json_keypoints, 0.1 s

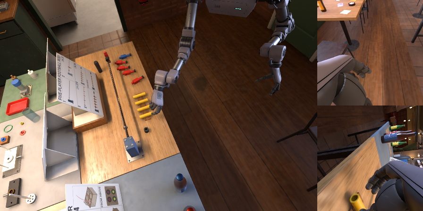R 711 -257 904, 44 -47 -76, 72 69 0, 39, tips 15 20 124, 23 74 126, 5 74 126, -11 40 66, -27 37 60. L 301 345 915, 29 -42 -86, -35 -88 31, 96, tips 15 12 123, 26 -105 124, 5 -106 125, -16 -106 122, -40 -102 103. Base. Camera 1223 150 1873, -47 -33 -82, -42 90 -11
{"right": {"points": [657.5, -200.5, 995.4, 689.2, -277.2, 903.7, 732.1, -236.2, 903.5], "thumb": [15.1, 19.8, 124.4], "index": [22.9, 74.3, 125.9], "middle": [5.0, 73.9, 125.6], "ring": [-11.3, 40.1, 66.1], "little": [-27.0, 37.4, 59.5]}, "left": {"points": [266.3, 395.9, 1017.9, 280.6, 294.3, 932.9, 321.5, 396.6, 896.6], "thumb": [15.0, 12.0, 123.1], "index": [25.9, -105.5, 124.4], "middle": [5.0, -106.2, 125.3], "ring": [-16.1, -106.4, 121.7], "little": [-39.7, -102.1, 103.2]}, "base": [0.0, 0.0, 0.000]}

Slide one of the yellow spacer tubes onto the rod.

{"right": {"points": [660.4, -203.5, 990.4, 692.2, -279.9, 898.7, 734.8, -239.3, 898.5], "thumb": [15.2, 20.2, 124.7], "index": [22.9, 74.2, 125.9], "ring": [-11.3, 40.2, 66.1], "little": [-27.0, 37.4, 59.6]}, "left": {"thumb": [15.0, 11.9, 123.1], "index": [25.9, -105.4, 124.4]}}
